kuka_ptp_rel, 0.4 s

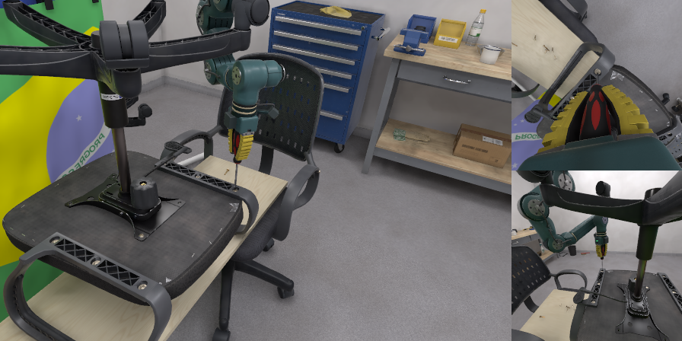R joints 33 -56 60 108 -3 -116 89, 115 -160 887, -7 0 -100, 83 -55 -6, 16. Torso joints 320. Base. Camera 529 -955 1425, -34 76 -55, 89 45 7

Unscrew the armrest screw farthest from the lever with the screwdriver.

PTP_REL {A1 3.17, A2 -0.10, A3 2.72, A4 -2.14, A5 2.84, A6 -1.30, A7 36.88}
GRIP(3.3)
SET_torso({t1 -2.6})
